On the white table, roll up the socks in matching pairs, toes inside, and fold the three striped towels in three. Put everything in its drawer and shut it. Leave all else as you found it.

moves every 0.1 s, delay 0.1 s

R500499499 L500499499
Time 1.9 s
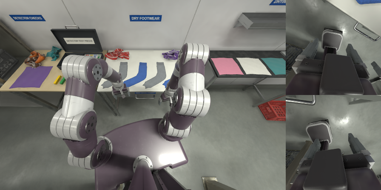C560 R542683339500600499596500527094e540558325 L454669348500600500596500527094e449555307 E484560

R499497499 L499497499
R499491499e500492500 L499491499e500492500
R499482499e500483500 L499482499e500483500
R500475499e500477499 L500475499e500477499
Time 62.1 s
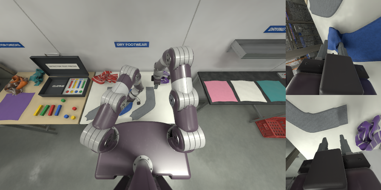C560 R524676376500600500505500600042e531565332 L450695338439568459556573539042e476592338 E500560

L499493502510496487507
L499493501510496487500
L500494501509496487506
L500496500509496487500
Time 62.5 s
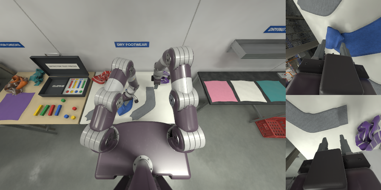C560 R524675376500600500505500600042e531565332 L450693339456583467566555551055e470580337 E500560

L500497500510497487504
L499498499510498487500
L498499498510499487504
L497500497510500487500
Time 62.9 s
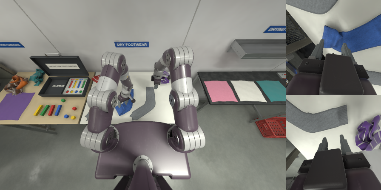C560 R524675376500600500505500600042e531565332 L449693339474594479573534560063e462571335 E500560

L496499496511500487504
L494499494511500487500
L493500493510500487504
L493501492510500487500
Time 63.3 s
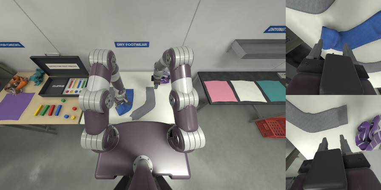C560 R524675376500600500505500600042e531565332 L447693337492600494577510563071e452567331 E500560

L492502491510500487504
L492503489510500487500
L492503488510500488500
L495502492506500493500
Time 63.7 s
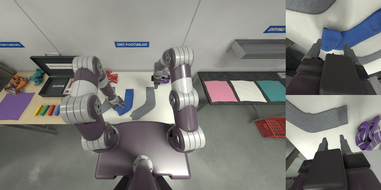C560 R524675376500600500505500600042e531565332 L444694334511599509577486563075e439569320 E500560

hold
L500500499500500500500
hold
hold
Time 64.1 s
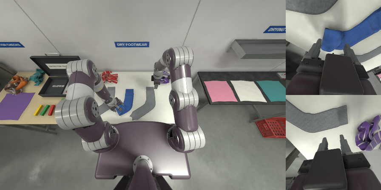C560 R524676376500600500505500600042e531565332 L443695334513599511576483562075e437569318 E500560

hold
hold
hold
L501499498
hold
